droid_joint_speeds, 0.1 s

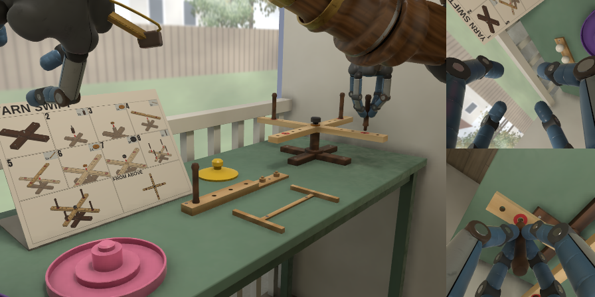R joints -44 -9 83 111 10 -109 -20, 382 -562 181, 0 0 -100, 96 -27 0, 11, tips 0 -16 179, 15 0 179, 0 14 180, -15 0 179. L joints 71 -24 -21 138 34 -80 -42, 504 419 357, 81 0 -58, -57 -14 -81, 70, tips 0 45 179, 45 0 179, 0 -45 179, -45 0 179. Torso joints 632. Base. Camera -20 666 382, 60 -76 -25, -79 -62 0

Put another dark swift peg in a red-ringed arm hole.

[0.13, -0.03, -0.18, -0.08, 0.02, 0.12, 0.04, 1.00, 0.000, 0.000, 0.000, 0.000, 0.000, 0.000, 0.000, 0.000, 0.000, 0.000, 0.000, 0.000, 0.00, 0.00, 0.00, 0.00, 0.00, 0.00, 0.00, 0.64, 0.000, 0.000, 0.000, 0.000, 0.000, 0.000, 0.000, 0.000, 0.000, 0.000, 0.000, 0.000, 0.000, 0.000, 0.000, 0.00]
